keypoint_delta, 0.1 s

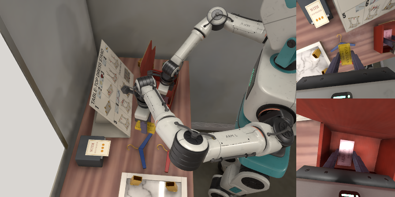R 59 1046 832, -17 98 9, 27 -4 96, 54. L -8 892 565, 0 100 0, 29 0 96, 42. Base. Camera 1066, 0 78 63, 100 0 0

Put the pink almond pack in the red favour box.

R500500500496500486505499515 L500500500499500494502500505 B500500500
